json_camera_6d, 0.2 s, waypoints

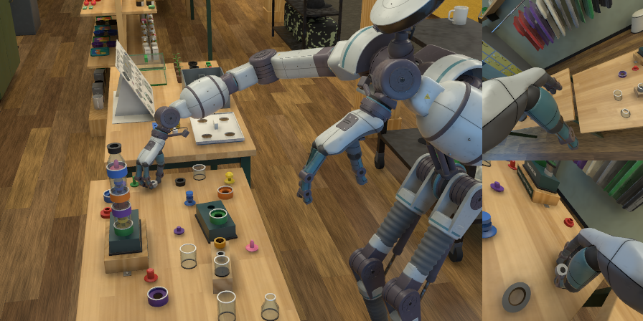R -336 81 2279, 1 89 45, -66 35 -66, 28, tips 21 29 153, 34 76 155, 9 78 154. L 194 51 1266, 0 89 45, 90 -20 39, 119, tips 22 14 152, 30 -130 154, 6 -130 154. Base. Camera 1123, -1 -89 -45
{"right": {"position": [-0.336, 0.081, 2.279], "rotation": [0.748, 0.290, -0.597, -0.664, 0.347, -0.663], "gripper": 0.028, "thumb": [0.021, 0.029, 0.153], "index": [0.034, 0.076, 0.155], "middle": [0.009, 0.078, 0.154]}, "left": {"position": [0.194, 0.051, 1.266], "rotation": [-0.433, -0.401, 0.807, 0.902, -0.196, 0.385], "gripper": 0.119, "thumb": [0.022, 0.014, 0.152], "index": [0.030, -0.130, 0.154], "middle": [0.006, -0.130, 0.154]}, "base": [0.000, 0.000, 0.000]}

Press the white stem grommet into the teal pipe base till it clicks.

{"right": {"position": [-0.336, 0.081, 2.279], "rotation": [0.748, 0.290, -0.597, -0.664, 0.347, -0.663], "gripper": 0.012, "thumb": [0.021, 0.037, 0.152], "index": [0.033, 0.074, 0.154], "middle": [0.009, 0.076, 0.154]}, "left": {"position": [0.194, 0.051, 1.266], "rotation": [-0.434, -0.404, 0.805, 0.901, -0.205, 0.383], "gripper": 0.119, "thumb": [0.022, 0.014, 0.152], "index": [0.030, -0.130, 0.154], "middle": [0.006, -0.130, 0.154]}, "base": [0.001, 0.000, 0.000]}
